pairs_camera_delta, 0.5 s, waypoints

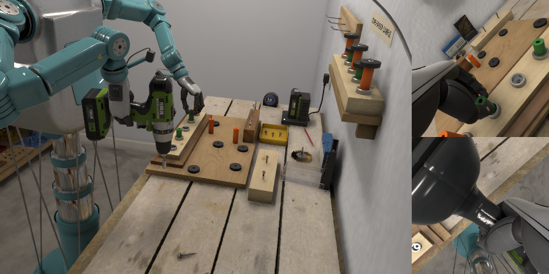R -203 -59 997, 7 29 96, -11 95 -28, 0, tips 15 58 109, 21 44 88, 5 37 78. L -60 -101 1448, -5 94 34, -88 -21 43, 12, tips 16 -34 124, 21 -60 125, 4 -61 124. Base. Camera 648, 3 -90 -44

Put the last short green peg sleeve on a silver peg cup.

R: position x=-1 y=-3 z=-3 rotation rx=-1.3 ry=+0.3 rz=-0.7 thumb thumb_x=+6 thumb_y=+31 thumb_z=-28 index index_x=-2 index_y=-12 index_z=-13 middle middle_x=+1 middle_y=-2 middle_z=-10 | L: position x=-1 y=+9 z=+5 rotation rx=-0.1 ry=+0.0 rz=+0.0 grip=-12 thumb thumb_x=+0 thumb_y=-12 thumb_z=-4 index index_x=+0 index_y=+8 index_z=-2 middle middle_x=+0 middle_y=+5 middle_z=-2 | base forward=+0 left=+0 turn_left=+0.0
